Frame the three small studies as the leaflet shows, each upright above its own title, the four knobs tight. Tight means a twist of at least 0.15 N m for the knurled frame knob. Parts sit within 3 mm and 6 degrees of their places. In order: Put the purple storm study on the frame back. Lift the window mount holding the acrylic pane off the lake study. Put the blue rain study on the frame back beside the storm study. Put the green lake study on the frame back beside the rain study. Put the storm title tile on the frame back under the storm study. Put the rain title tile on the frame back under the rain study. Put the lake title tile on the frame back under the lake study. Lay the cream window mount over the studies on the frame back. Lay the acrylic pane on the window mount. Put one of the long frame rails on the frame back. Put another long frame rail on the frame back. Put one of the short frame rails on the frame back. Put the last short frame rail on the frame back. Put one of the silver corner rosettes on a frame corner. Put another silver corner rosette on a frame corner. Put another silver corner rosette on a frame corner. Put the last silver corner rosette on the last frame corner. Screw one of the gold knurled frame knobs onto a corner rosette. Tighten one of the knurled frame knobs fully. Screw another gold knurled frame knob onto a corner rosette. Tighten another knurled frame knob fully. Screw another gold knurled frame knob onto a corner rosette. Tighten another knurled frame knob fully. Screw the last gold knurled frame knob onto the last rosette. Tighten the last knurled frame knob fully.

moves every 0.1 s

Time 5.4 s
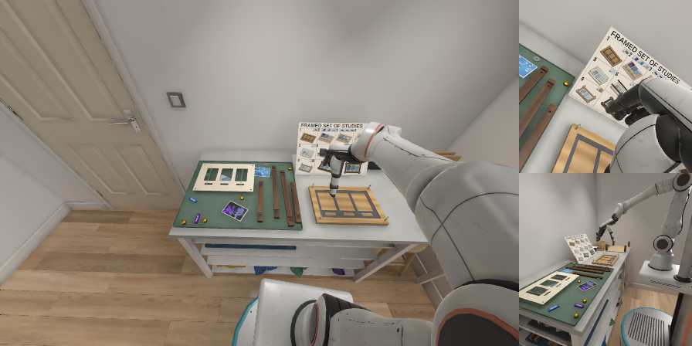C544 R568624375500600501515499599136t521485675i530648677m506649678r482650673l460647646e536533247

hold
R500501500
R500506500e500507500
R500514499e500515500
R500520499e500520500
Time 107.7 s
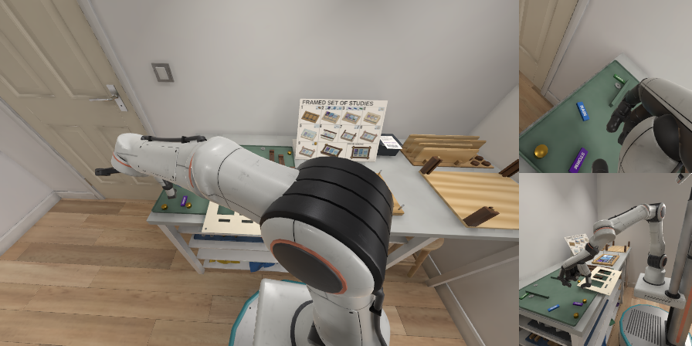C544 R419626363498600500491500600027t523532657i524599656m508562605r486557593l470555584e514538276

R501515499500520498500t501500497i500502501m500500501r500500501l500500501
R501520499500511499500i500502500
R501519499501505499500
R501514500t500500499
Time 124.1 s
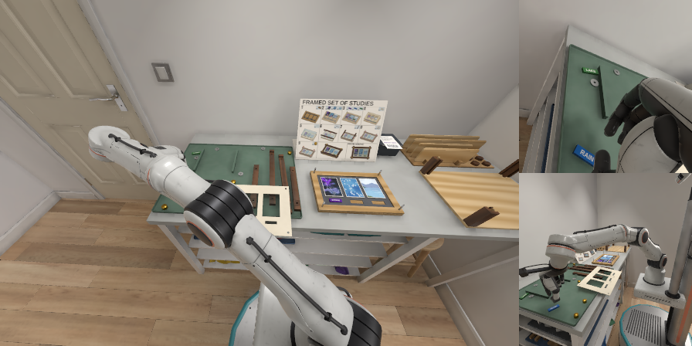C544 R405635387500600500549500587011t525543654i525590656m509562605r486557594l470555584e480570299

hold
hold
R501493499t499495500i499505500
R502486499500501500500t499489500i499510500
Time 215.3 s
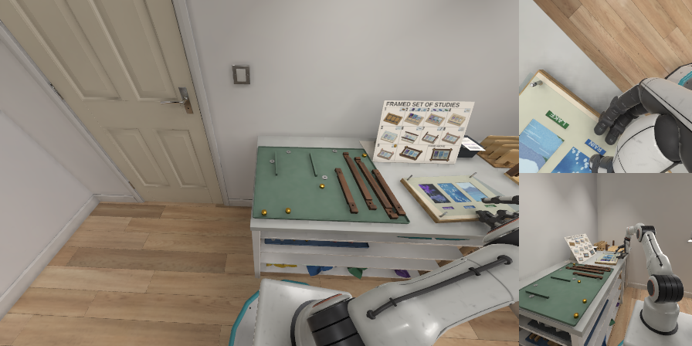C544 R709635344491559581506581442029t521544676i535595678m509592678r486559586l469557578e609570281

R499499496492499499500i499495500m500502500l500501504
R499499495492500499500r500500503l501500502
R499500496492500499500i500496500m500497501r500500503l500500502
R499500497492500499500m500496501
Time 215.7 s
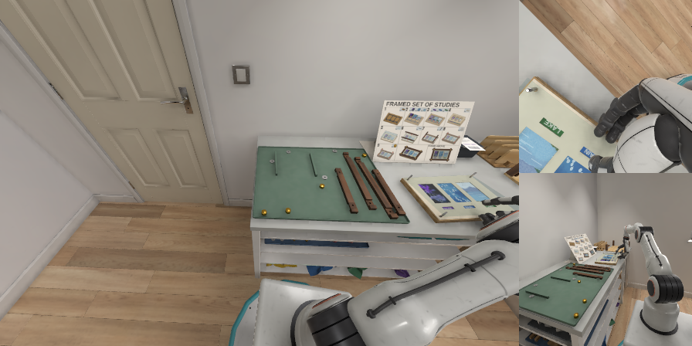C544 R709635342492568573508574433028t521543677i534591679m509594678r486557592l469557582e609571283

R499501498492500499500i500497499m500497500l500499502
R499500498492500499500l501499501
R499501497493500499500l501499501
R499503497494500499500
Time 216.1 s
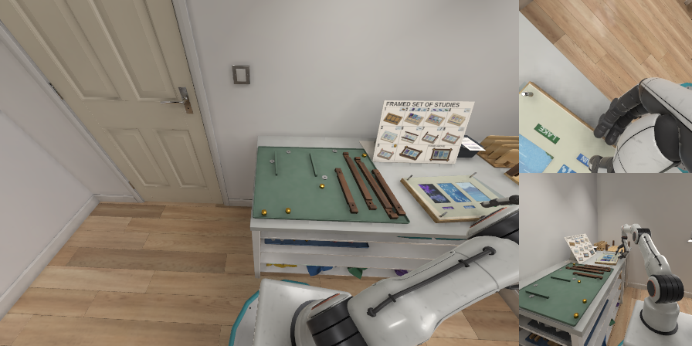C544 R709637341493576565508565425026t521543677i534590678m509591678r486557594l470556584e610574286

R499502496496500500500
R499501495498500500500i499500500
R499500494i500501500
R499499494
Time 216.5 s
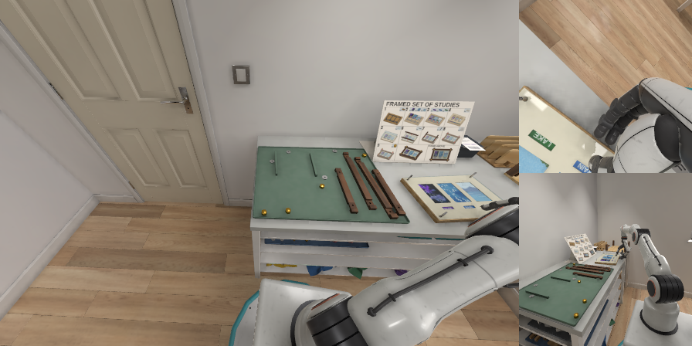C544 R709638339493578562508562422025t521543677i533589678m509591678r486557594l470556584e610574287

R499499495
R499499496
R499499498
hold
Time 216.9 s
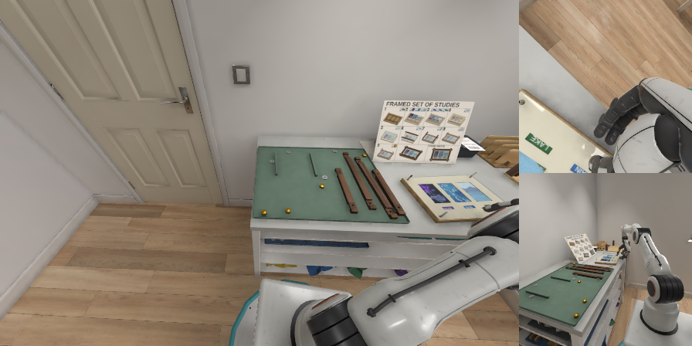C544 R709638337493578562508562422026t521543677i534590678m509591678r486557594l470556584e609573286

hold
hold
R499496500
R499492500
R499485500
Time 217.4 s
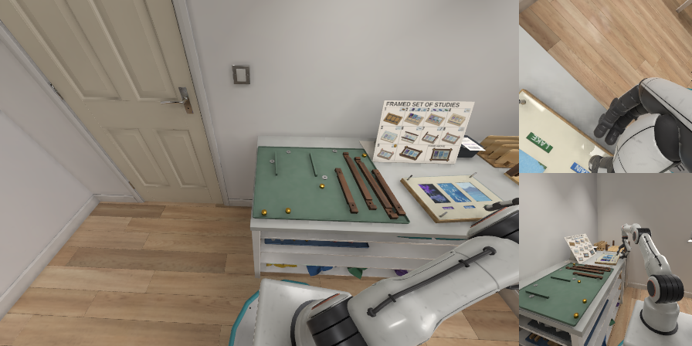C544 R709636337493578562508562422026t521543677i534590678m509591678r486557594l470556584e609573286

R497479500499499499500t500497499i500503500m500502500
R490476505497495498500t500494499i500506500m500505500
R481477512496491497500t500495500
R469482520493486495500
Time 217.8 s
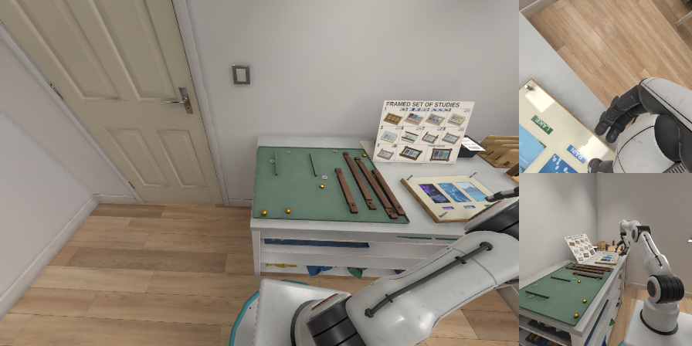C544 R703627341490581557518558421036t521538676i534595678m509595678r486557594l470556584e606570288

R459488525490481493500
R451493532488477492500
R447496533488475491500
R446497534489474491500
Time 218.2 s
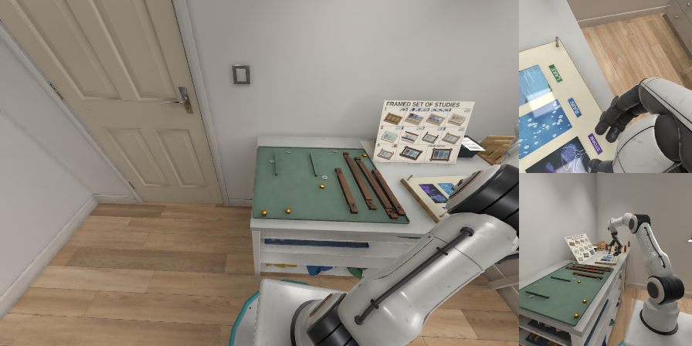C544 R682625353485591538552541425037t521537677i534596678m509596678r486557594l470556584e589555291

R445496534489473490500
R445497534490472490500
R444497534491472491500
R444498534491471491500
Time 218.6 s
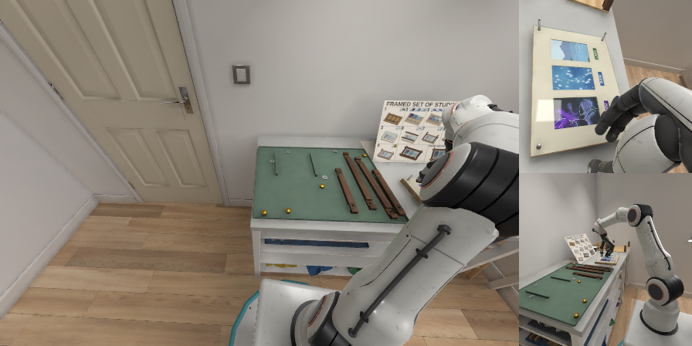C544 R659625367487598517584520450037t521537677i534596678m509596678r486557594l470556584e571545292

R444498534492470491500
R446499531493471491500
R448501529494473492500
R457505524496477494500
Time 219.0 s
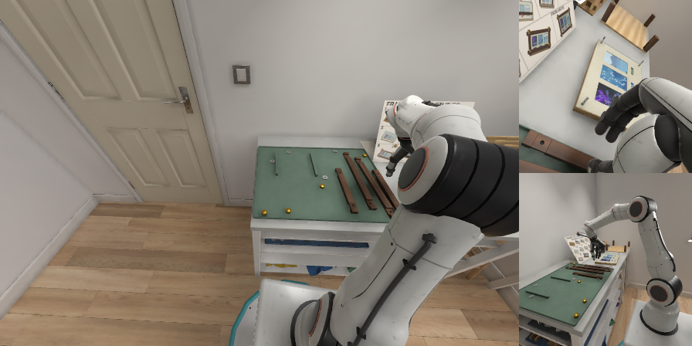C544 R639625378496600503599505483037t521537677i534596678m509596678r486557594l470556584e558540290

R468508517498483496500
R483508509499491498500
R493507504500496500500
hold
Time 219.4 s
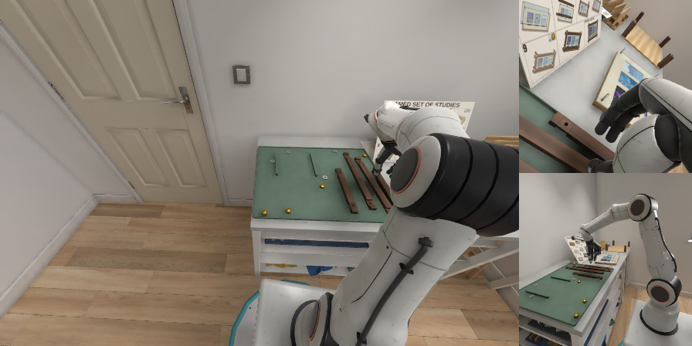C544 R630629384500600499600500501037t521537677i534596678m509596678r486557594l470556584e555539289

hold
hold
hold
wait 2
R501499498
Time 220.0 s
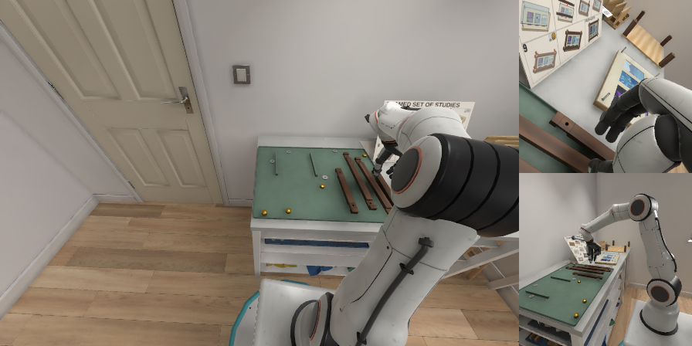C544 R631629384500600500600500501037t521537677i534596678m509596678r486557594l470556584e555539289

R501500498
hold
hold
hold
R498504499
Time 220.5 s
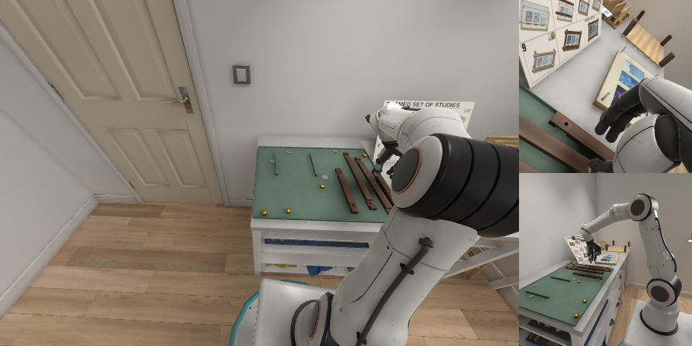C544 R631630383500600500600500501037t521537677i534596678m509596678r486557594l470556584e555539289

R497511499
R495520500
R494525500
R495524500
